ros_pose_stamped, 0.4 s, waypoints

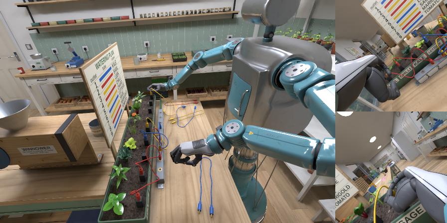R 608 -379 138, 51 85 -8, 86 -51 4, 0, tips 19 38 106, 19 52 108, 7 45 63. L 445 332 172, 36 0 -93, -93 0 -36, 12, tips 17 -28 106, 18 -66 108, 7 -43 74. Base. Camera 479 717 652, 1 -84 -54, -100 3 -7
right_pose: {position: {x: 0.6081, y: -0.3788, z: 0.1385}, orientation: {x: -0.632, y: -0.376, z: -0.597, w: 0.321}}
right_gripper: {position: 0.0000}
right_thumb: {thumb_x: 0.0191, thumb_y: 0.0380, thumb_z: 0.1056}
right_index: {index_x: 0.0192, index_y: 0.0523, index_z: 0.1080}
right_middle: {middle_x: 0.0066, middle_y: 0.0450, middle_z: 0.0625}
left_pose: {position: {x: 0.4450, y: 0.3322, z: 0.1724}, orientation: {x: -0.694, y: 0.696, z: -0.131, w: 0.128}}
left_gripper: {position: 0.0115}
left_thumb: {thumb_x: 0.0175, thumb_y: -0.0279, thumb_z: 0.1065}
left_index: {index_x: 0.0178, index_y: -0.0656, index_z: 0.1080}
left_middle: {middle_x: 0.0066, middle_y: -0.0433, middle_z: 0.0738}
base: {forward: 0.0000, left: 0.0000, turn_left: 0.000}

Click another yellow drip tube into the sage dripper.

right_pose: {position: {x: 0.6053, y: -0.3814, z: 0.1276}, orientation: {x: -0.643, y: -0.375, z: -0.584, w: 0.323}}
right_thumb: {thumb_x: 0.0219, thumb_y: 0.0629, thumb_z: 0.0877}
right_index: {index_x: 0.0253, index_y: 0.0292, index_z: 0.0880}
right_middle: {middle_x: 0.0066, middle_y: 0.0450, middle_z: 0.0624}
left_pose: {position: {x: 0.4475, y: 0.3299, z: 0.1720}, orientation: {x: -0.694, y: 0.696, z: -0.129, w: 0.128}}
left_gripper: {position: 0.0114}
left_thumb: {thumb_x: 0.0174, thumb_y: -0.0286, thumb_z: 0.1062}
left_index: {index_x: 0.0179, index_y: -0.0653, index_z: 0.1078}
left_middle: {middle_x: 0.0066, middle_y: -0.0433, middle_z: 0.0743}
base: {forward: 0.0001, left: 0.0000, turn_left: 0.000}
